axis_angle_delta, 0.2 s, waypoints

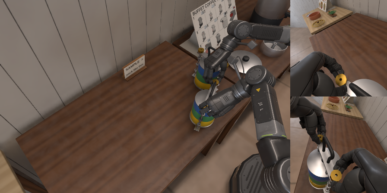R 610 83 192, -29 18 -94, 56 83 -1, 22, tips 15 28 124, 24 66 126, 7 64 125, -10 40 64, -21 39 58. L 582 226 191, 31 -13 -94, -38 -93 1, 22, tips 15 -26 124, 24 -63 126, 6 -63 125, -10 -40 65, -21 -39 59. Base. Camera 507 728 883, 35 -47 -81, -81 -58 -1

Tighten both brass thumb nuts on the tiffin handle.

right position: 0.0 -0.1 0.0; rotation: 0.02 -0.02 -1.00 14.5; gripper: 0.7; thumb: 0.2 1.1 -0.3; index: -0.1 -0.5 -0.2; middle: 0.0 -0.6 -0.2; ring: 0.0 0.0 -0.3; little: 0.1 0.1 -0.2
left position: 0.0 0.0 0.1; rotation: 0.00 0.00 -1.00 14.0; gripper: 0.6; thumb: 0.0 -1.2 -0.2; index: -0.1 0.7 -0.2; middle: -0.1 0.4 -0.2; ring: 0.0 0.0 -0.3; little: 0.1 0.0 -0.2
base: 0.0 0.0 0.0
